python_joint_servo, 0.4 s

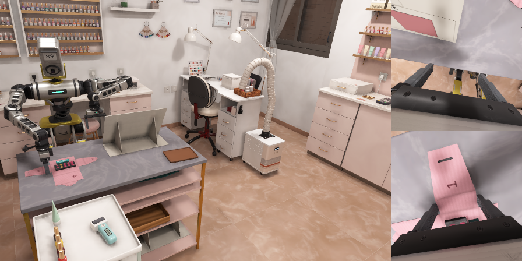R joints 84 12 -100 41 -85 78 -63, 598 -141 12, 0 0 -100, -100 -5 0, 91. L joints 111 54 -111 126 -82 80 -111, 349 196 122, 0 0 -100, 1 -100 0, 106. Torso joints 362. Base. Camera 2180 -104 898, -78 47 -41, 49 87 6
right.servo_j([1.463, 0.204, -1.751, 0.720, -1.490, 1.359, -1.099])
right.gripper.move(0.091)
left.servo_j([1.945, 0.951, -1.938, 2.203, -1.429, 1.399, -1.931])
left.gripper.move(0.106)
torso.move(0.362)
base.move(0.000, 0.000, 0.000)

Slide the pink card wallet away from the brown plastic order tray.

right.servo_j([1.503, 0.439, -1.786, 1.228, -1.548, 1.322, -0.824])
right.gripper.move(0.087)
